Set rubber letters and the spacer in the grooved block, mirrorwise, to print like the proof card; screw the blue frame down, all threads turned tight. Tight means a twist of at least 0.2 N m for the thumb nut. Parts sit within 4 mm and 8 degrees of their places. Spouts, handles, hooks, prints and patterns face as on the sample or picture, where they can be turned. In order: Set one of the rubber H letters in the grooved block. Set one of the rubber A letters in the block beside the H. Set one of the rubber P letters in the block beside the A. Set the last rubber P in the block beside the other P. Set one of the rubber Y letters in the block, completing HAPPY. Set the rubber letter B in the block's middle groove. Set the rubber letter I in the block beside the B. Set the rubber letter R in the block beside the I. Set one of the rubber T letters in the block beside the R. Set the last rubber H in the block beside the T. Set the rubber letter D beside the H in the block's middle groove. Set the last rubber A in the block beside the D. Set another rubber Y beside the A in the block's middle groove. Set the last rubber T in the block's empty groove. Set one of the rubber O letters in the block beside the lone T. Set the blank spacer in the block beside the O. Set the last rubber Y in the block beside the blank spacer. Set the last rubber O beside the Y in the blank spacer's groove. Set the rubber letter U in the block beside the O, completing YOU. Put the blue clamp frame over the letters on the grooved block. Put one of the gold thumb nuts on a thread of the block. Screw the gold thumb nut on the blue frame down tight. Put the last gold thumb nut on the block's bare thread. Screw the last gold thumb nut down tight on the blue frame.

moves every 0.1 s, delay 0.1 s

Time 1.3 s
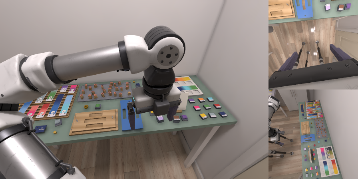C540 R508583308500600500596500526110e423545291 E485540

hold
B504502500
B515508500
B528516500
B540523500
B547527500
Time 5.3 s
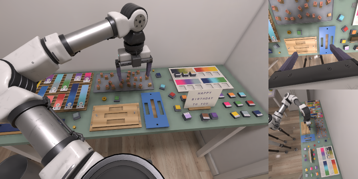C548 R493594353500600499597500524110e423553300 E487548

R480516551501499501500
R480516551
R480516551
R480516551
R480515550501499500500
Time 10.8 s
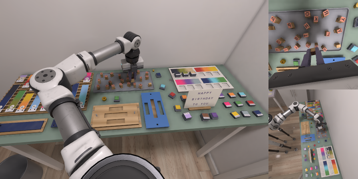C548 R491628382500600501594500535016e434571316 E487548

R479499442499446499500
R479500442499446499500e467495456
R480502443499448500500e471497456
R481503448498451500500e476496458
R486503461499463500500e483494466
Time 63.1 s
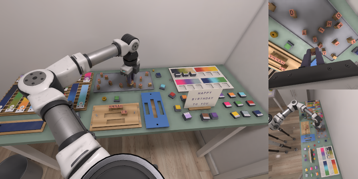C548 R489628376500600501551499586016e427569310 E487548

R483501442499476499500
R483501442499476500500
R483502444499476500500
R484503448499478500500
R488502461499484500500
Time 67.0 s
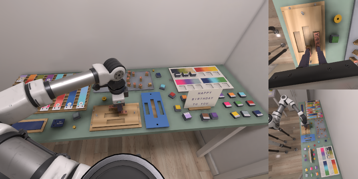C548 R477631340499600500474499597025e409566282 E487548

R509502561500452500500
R509502563501450500500
R508503563501449500500
R508504562501450500500
R508505560501452500500
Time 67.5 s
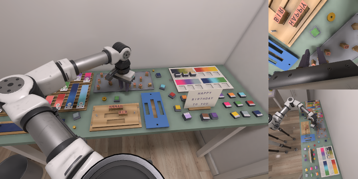C548 R481632371500600499409500541025e423566304 E487548

R507505550501460500500
R505504535501472501500
R502502520501484501500
hold
R500500502501499500500
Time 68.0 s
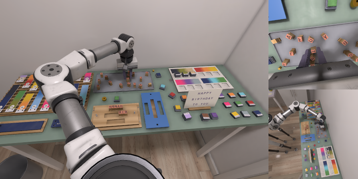C548 R485634394500600499402500479025e437568318 E487548

hold
hold
R499505500500501500500
R499509501500502500500
R500512501
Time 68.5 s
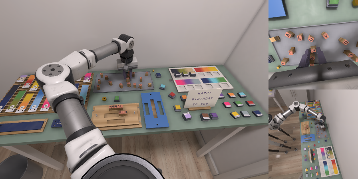C548 R484636394500600500402500479025e437568319 E487548

R501511500
R500508499
R500504500500500500484
R500502500
hold
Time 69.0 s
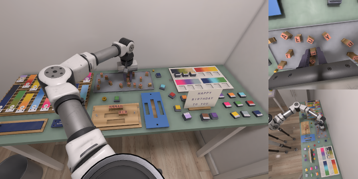C548 R484640395500600500402500480025e438571319 E487548

hold
hold
hold
R500498500
R500490500500500500493
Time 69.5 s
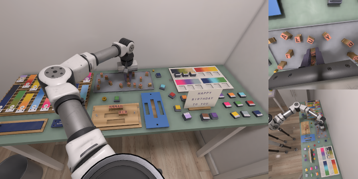C548 R485640395500600500402500480016e438571319 E487548

R500481500
R499477499
R499479496500501500500
R498486489500507500500
R496493480500515500500
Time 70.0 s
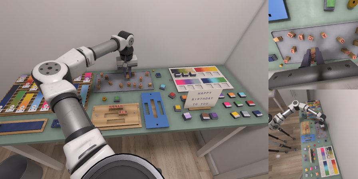C548 R484630393500600500402500482016e437566318 E487548

R493496464499528500500
R490496449499540500500e467499467
R488497440499547500500e464502461
R487498437499549500500
R487500436499550500500
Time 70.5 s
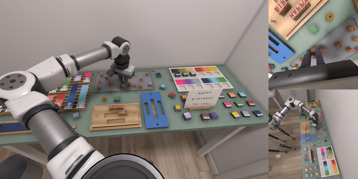C548 R479628369499600501411499546016e423565304 E487548

R488501436499550500500
R488502438499549500500
R489503443499545500500
R492504457499534500500
R495503473499522500500
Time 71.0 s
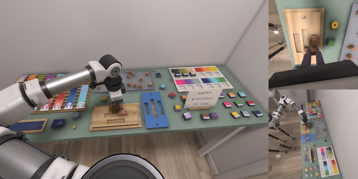C548 R473629337500600501478499597016e408566278 E487548

R497502487499511500500
hold
hold
hold
R500505500
R500510500
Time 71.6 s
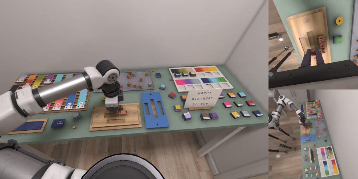C548 R472629332500600500492500600016e406567272 E487548

R500513500
R500512500
R500509500
R501507500
R501506500
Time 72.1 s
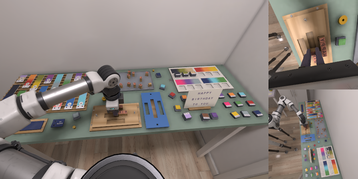C548 R472635332500600500492500600016e406570273 E487548

R501505500
R501504500
R501504500
hold
hold
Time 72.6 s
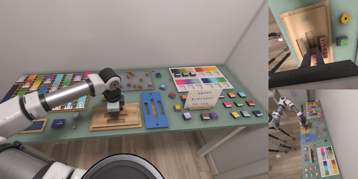C548 R473638332500600500492499600016e406571273 E487548

hold
R501500500500500500510
R501500500500500500509
hold
R500500500
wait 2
R500497500
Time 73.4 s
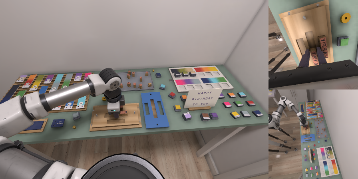C548 R473638332499600500492499600025e406571273 E487548

R500490500
R500485501
R500485502
R501489507500499500500
R502495514500497500500
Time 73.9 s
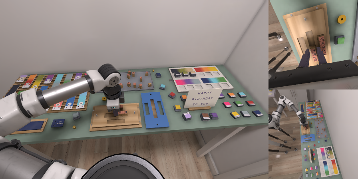C548 R473633333500600501492499600025e406569273 E487548

R504499526500494500500
R507500541500490500500
R509500552500488500500e518503542
R510500557500487500500e522504544
R510501559500486500500e525503543
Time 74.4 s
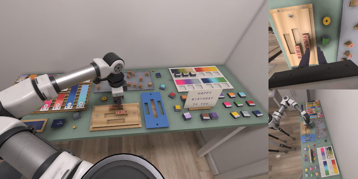C548 R476631350500600500478500598025e412568287 E487548

R510502560501486500500e528503542
R510503560501486500500e530504540
R510503560501486500500e534505540
R509504558501487500500
R509504556501487500500
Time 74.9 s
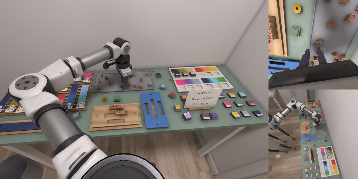C548 R481632382500600499454501589025e428570310 E487548

R508504548501489500500
R506503533501492501500
R502502518
R500501508502499500500
hold
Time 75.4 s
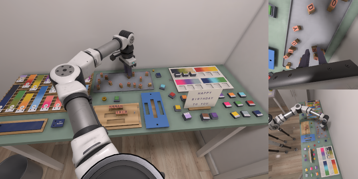C548 R484634403500600499439501579025e444573323 E487548

hold
R500500500500500500500
hold
hold
R500504500500499500500
R500509500
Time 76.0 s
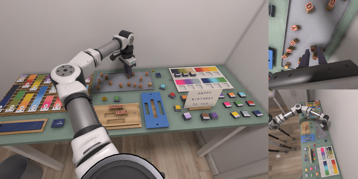C548 R484634403500600500439500579025e444573323 E487548

R500512500
R500512500
R500508500
R500504500500500500484
hold
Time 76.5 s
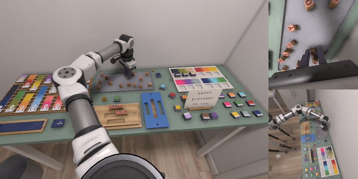C548 R484640403500600500438500579025e444575323 E487548

hold
R500500500
R500499500
R500491500
R500481499500500500493
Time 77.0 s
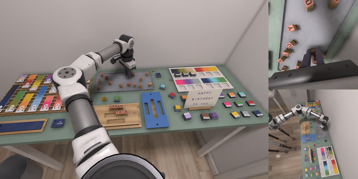C548 R484639403500600500438500579016e444576323 E487548

R500477498
R499478496
R498486490500502500500
R496493481500504500500
R492496466499508500500
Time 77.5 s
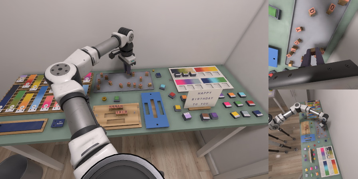C548 R484630400500600501440499580016e441570322 E487548

R489497452499511500500
R487498444499513500500
R487498441499514500500
R487498440499514500500
R487499440499514500500e468501456
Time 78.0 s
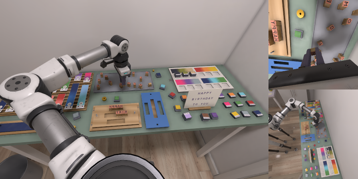C548 R478628373500600501459499591016e424567305 E487548

R486501440499514500500
R487502441499514500500
R487502442499514500500
R488502447499513500500
R491503460499509500500
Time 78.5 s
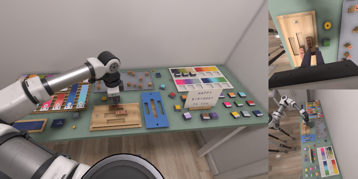C548 R471628341499600501484499599016e409567280 E487548

R495503474499506500500
R498502488
hold
hold
hold
R499505500
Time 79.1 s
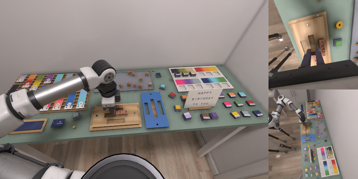C548 R469629332499600500491500600016e405568269 E487548

R499511500
R500513500
R501512500
R500509500
R500507500
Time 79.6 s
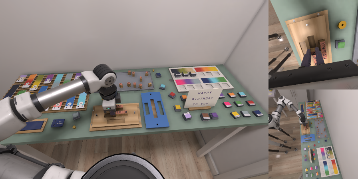C548 R469634332499600500491500600016e405570270 E487548

R500506500
R501505500
R502504500
R502504500
hold
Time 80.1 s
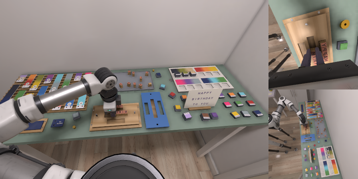C548 R469637332499600500491500600016e405571270 E487548

hold
hold
R500500500
hold
hold
hold
R500500500500500500510
R500500500500500500509
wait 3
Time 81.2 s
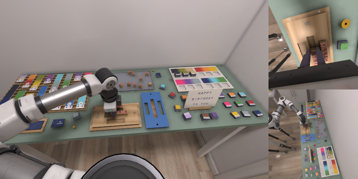C548 R469637332499600500491500600026e405572270 E487548

hold
R500498500
R500492500
R500487501
R500485502
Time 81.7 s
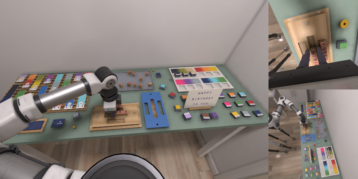C548 R469635332499600500491500600025e405571270 E487548

R499488505500499500500
R497494512500496500500
R495498523500491500500
R493500538500485500500
R491500550500480500500
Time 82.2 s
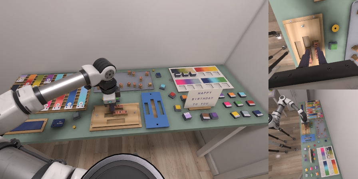C548 R468631340499600500481500598025e406568273 E487548

R489501556500478500500
R489502558501477500500
R489503558501476500500
R489504557501476500500
R489505556501478500500
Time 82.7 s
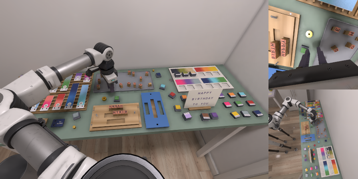C548 R462632370500600500443500582025e414569292 E487548

R490505549501481500500
R493504535501486500500
R496503521501491501500
R498501509
hold
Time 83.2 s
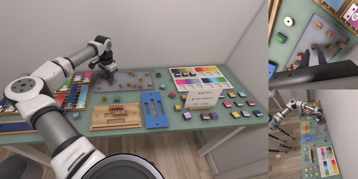C548 R458634389500600500423500564025e424571306 E487548

hold
hold
R500505501
R500510500
R500512500
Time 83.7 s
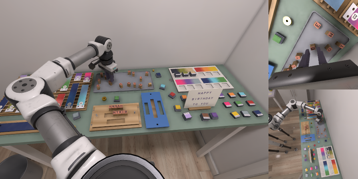C548 R458635389500600500423500564025e424571306 E487548

R500511500
R500508500
R500505500500499499484
hold
R500500500500500500500
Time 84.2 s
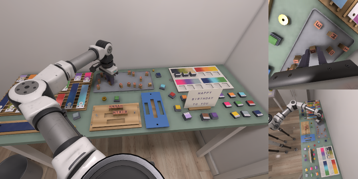C548 R458640389500600500422500563025e424574306 E487548

hold
R500500500
hold
R500499500
R500490500500500500493
R500481500
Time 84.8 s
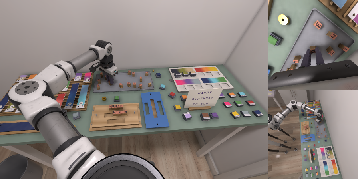C548 R458640389500600500422500563016e424574306 E487548

R500477499
R500479497500499500500
R501486492500493500500
R502493487500485500500
R503497477500473500500e488497484
